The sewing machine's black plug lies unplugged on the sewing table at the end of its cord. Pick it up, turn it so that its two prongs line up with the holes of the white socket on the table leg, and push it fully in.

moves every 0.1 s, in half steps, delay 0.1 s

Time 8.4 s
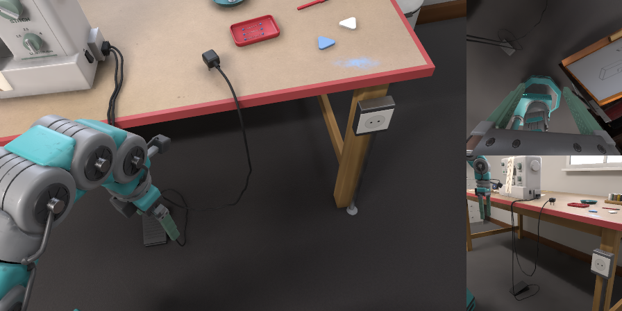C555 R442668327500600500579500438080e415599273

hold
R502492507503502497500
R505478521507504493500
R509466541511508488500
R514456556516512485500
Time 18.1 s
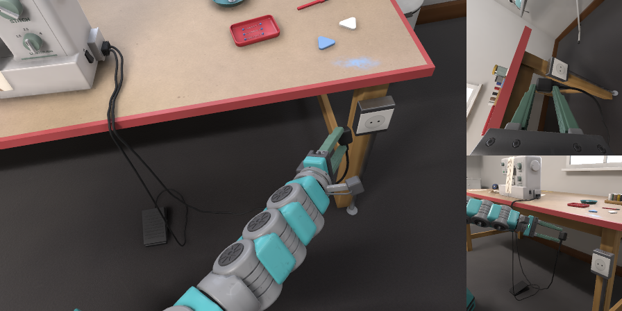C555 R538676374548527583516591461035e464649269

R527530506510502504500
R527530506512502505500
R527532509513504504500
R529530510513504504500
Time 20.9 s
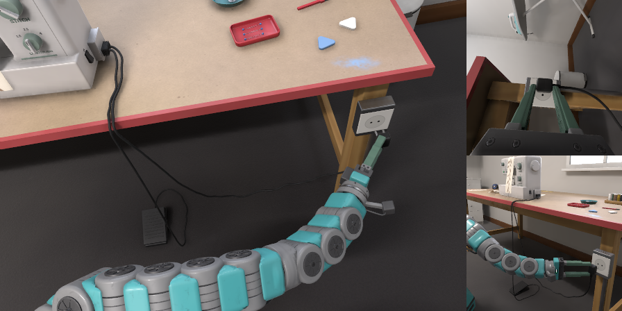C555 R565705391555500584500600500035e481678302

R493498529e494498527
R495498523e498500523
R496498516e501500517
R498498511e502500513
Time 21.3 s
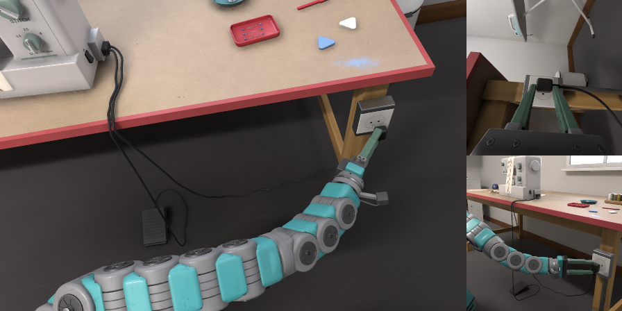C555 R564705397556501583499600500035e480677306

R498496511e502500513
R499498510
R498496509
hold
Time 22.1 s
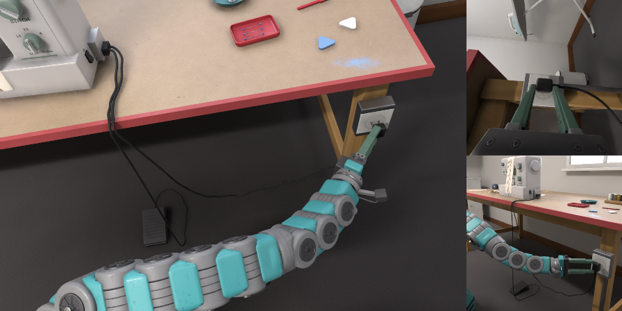C555 R564705398556500583499600500035e480677308

hold
R499498501
hold
hold
R500498503
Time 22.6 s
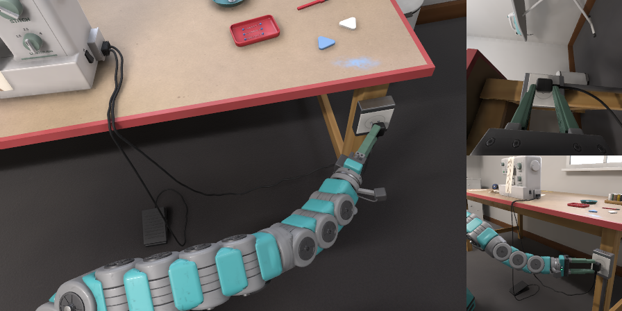C555 R564705399556500583500600500035e480677308

R499498510
R497498521
R496498540
R494498554500500500500
R493498548
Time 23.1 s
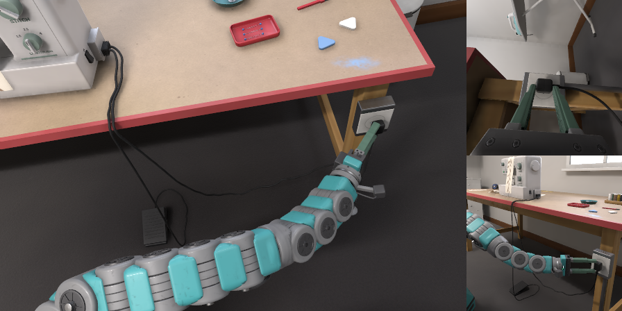C555 R564705401558500582499600500035e478679313

R493498537
R495498523
R495498512
R496498504
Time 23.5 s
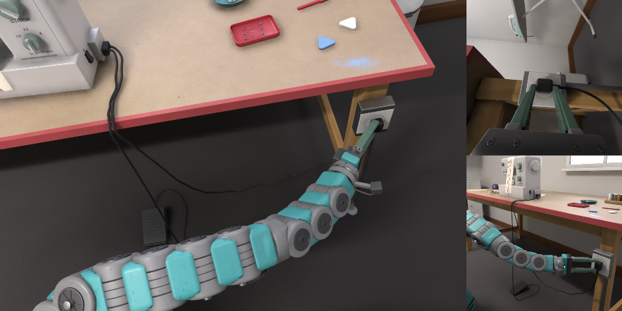C555 R564705403559500581499600500035e478679313

R496498499
R497498494
R495498493
R497498492
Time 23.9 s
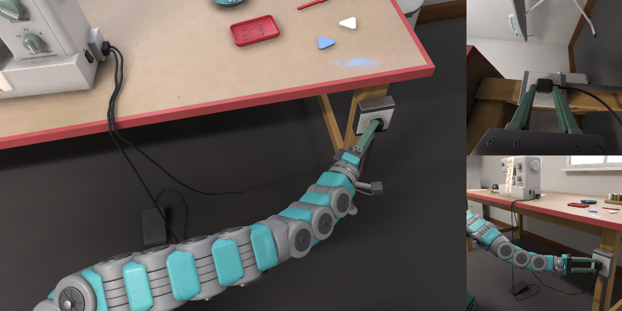C555 R564705403558500582500600500035e478679313

R498498490
hold
hold
hold
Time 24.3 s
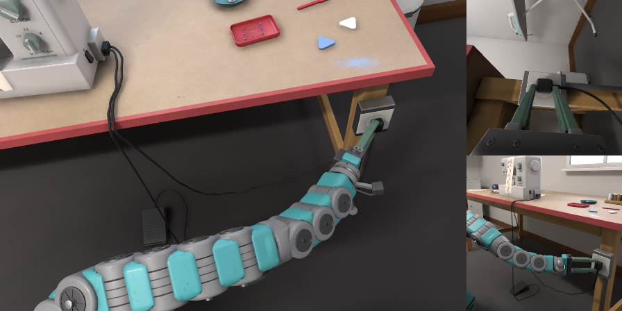C555 R564705402557500582500600500035e479679313

hold
R498498487499498501525
R498498487
R498498490
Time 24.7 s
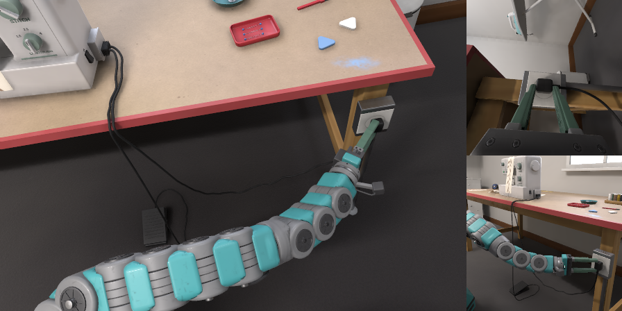C555 R564705402557500582500600500035e479678312

hold
hold
hold
R499496499
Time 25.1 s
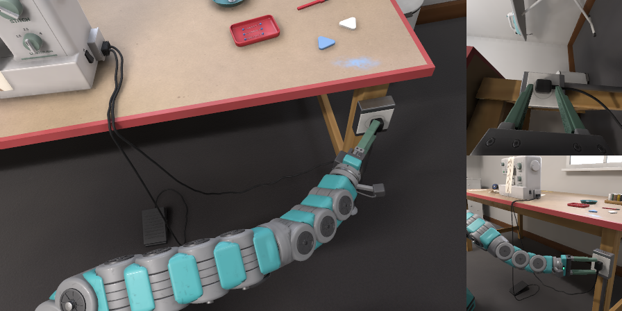C555 R564705401557501582499600500055e479678311

hold
R500496494
R501498484
R502498469
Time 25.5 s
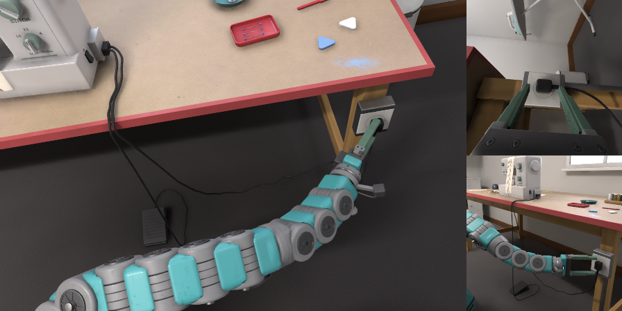C555 R564705400556501583499600500060e479678309

R504498455
R505498442
R506500432
R507498436
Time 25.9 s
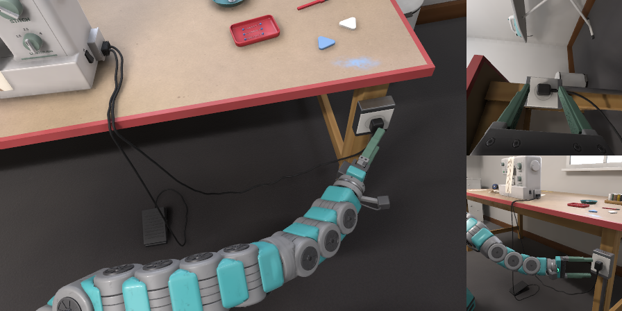C555 R565705390557501582499600500060e481676298

R506498449e514492456
R503500467e514492473
Re508494488
hold
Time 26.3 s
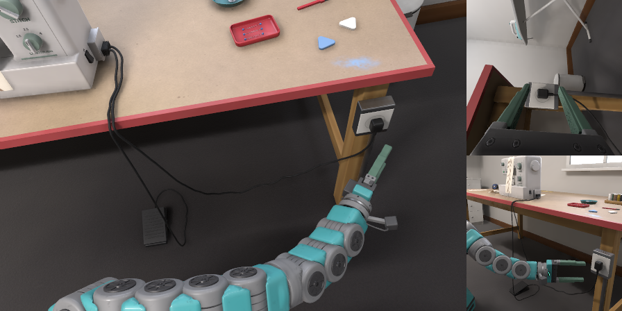C555 R566705380557501582499600500060e483675291

hold
hold
hold
hold
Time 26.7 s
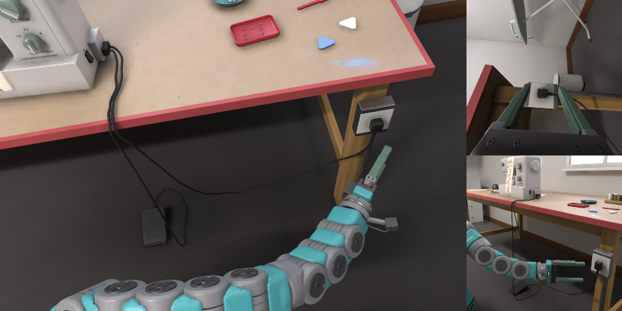C555 R566705380556501583499600500060e483674291

hold
R499496499
hold
hold
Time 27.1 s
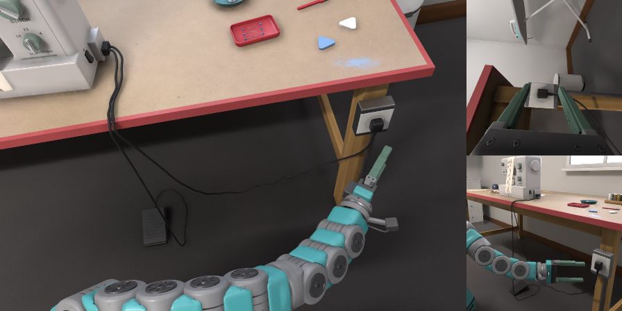C555 R566705380556501583499600500060e483674291

hold
hold
hold
hold
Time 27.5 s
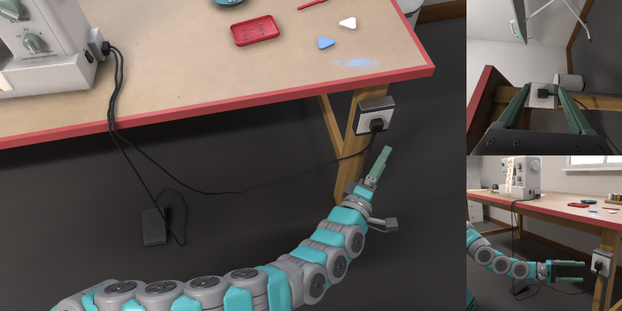C555 R566705380556501583499600500060e483674291

done
